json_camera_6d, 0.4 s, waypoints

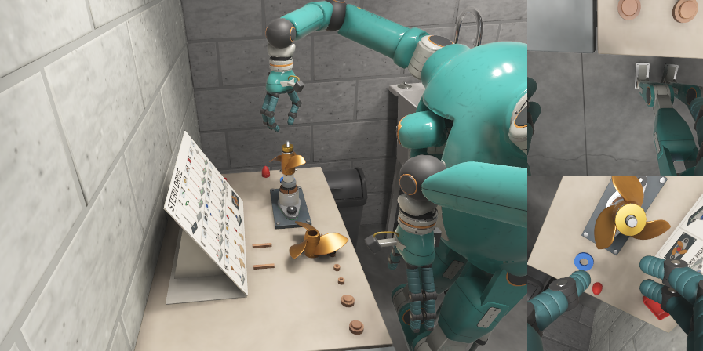R 51 -145 1109, 4 88 48, -78 32 -53, 42, tips 0 -30 146, 12 29 146, -12 29 146. L 260 209 735, 6 88 48, -5 -47 88, 126, tips 0 75 145, 12 -74 147, -12 -74 147. Base. Camera 1453, -5 -88 -47
{"right": {"position": [0.051, -0.145, 1.109], "rotation": [0.618, 0.353, -0.702, -0.785, 0.322, -0.529], "gripper": 0.042, "thumb": [0.000, -0.030, 0.146], "index": [0.012, 0.029, 0.146], "middle": [-0.012, 0.029, 0.146]}, "left": {"position": [0.260, 0.209, 0.735], "rotation": [-0.997, 0.075, -0.020, -0.053, -0.474, 0.879], "gripper": 0.126, "thumb": [0.000, 0.075, 0.145], "index": [0.012, -0.074, 0.147], "middle": [-0.012, -0.074, 0.147]}, "base": [0.000, 0.000, 0.000]}

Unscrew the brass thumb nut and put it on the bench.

{"right": {"position": [0.065, -0.121, 1.072], "rotation": [0.560, 0.372, -0.740, -0.828, 0.295, -0.477], "gripper": 0.042, "thumb": [0.000, -0.030, 0.146], "index": [0.012, 0.029, 0.146], "middle": [-0.012, 0.029, 0.146]}, "left": {"position": [0.259, 0.210, 0.735], "rotation": [-0.997, 0.071, -0.021, -0.052, -0.473, 0.880], "gripper": 0.126, "thumb": [0.000, 0.075, 0.145], "index": [0.012, -0.074, 0.147], "middle": [-0.012, -0.074, 0.147]}, "base": [0.001, -0.001, 0.001]}
